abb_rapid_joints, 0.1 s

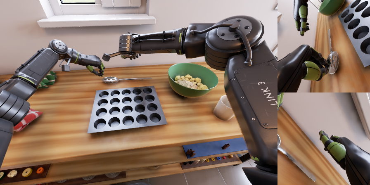R joints 114 7 -120 70 66 -62 66, 675 -54 119, 26 -29 -92, 96 9 25, 0, tips 64 96 79, 23 80 105, 4 84 111, -13 78 106, -32 69 91. L joints 84 24 -65 42 110 -69 -72, 675 145 67, 24 -16 -96, -18 96 -20, 0, tips 15 -43 123, 22 -53 125, 4 -50 125, -13 -51 122, -28 -53 109. Torso joints 281. Base. Head -7 43. Camera 106 -9 435, 72 -9 -68, -12 -99 0
T_ROB_R: MoveAbsJ [114.3,7.0,-119.6,70.3,65.7,-61.7,65.5], vmax, fine, tool0;
T_ROB_R: g_MoveTo 0.0;
T_ROB_R: Set_thumb [64.4,95.5,79.4];
T_ROB_R: Set_index [23.2,80.3,104.7];
T_ROB_R: Set_middle [4.4,84.5,111.4];
T_ROB_R: Set_ring [-13.1,78.2,106.1];
T_ROB_R: Set_little [-31.8,68.6,91.3];
T_ROB_L: MoveAbsJ [83.5,24.3,-65.3,42.1,109.6,-69.5,-71.9], vmax, fine, tool0;
T_ROB_L: g_MoveTo 0.0;
T_ROB_L: Set_thumb [15.0,-42.7,123.4];
T_ROB_L: Set_index [21.7,-53.3,125.3];
T_ROB_L: Set_middle [3.6,-49.6,124.7];
T_ROB_L: Set_ring [-12.6,-51.3,121.7];
T_ROB_L: Set_little [-27.5,-52.6,109.3];
Set_torso [280.9];
Set_base [0.0,0.0,0.0];
Set_head [-6.9,43.0];

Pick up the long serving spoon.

T_ROB_R: MoveAbsJ [114.1,7.0,-119.5,69.9,65.7,-61.5,65.2], vmax, fine, tool0;
T_ROB_R: Set_index [23.2,80.2,104.6];
T_ROB_R: Set_middle [4.4,84.3,111.4];
T_ROB_R: Set_ring [-13.4,78.3,106.4];
T_ROB_R: Set_little [-31.3,68.6,90.8];
T_ROB_L: MoveAbsJ [83.1,23.8,-65.2,41.6,109.5,-69.1,-72.3], vmax, fine, tool0;
T_ROB_L: Set_thumb [15.3,-45.2,122.4];
T_ROB_L: Set_index [21.2,-51.7,124.8];
T_ROB_L: Set_middle [4.1,-49.1,124.5];
T_ROB_L: Set_ring [-12.6,-51.9,121.7];
T_ROB_L: Set_little [-27.6,-53.3,109.3];
Set_base [-0.1,0.0,0.0];
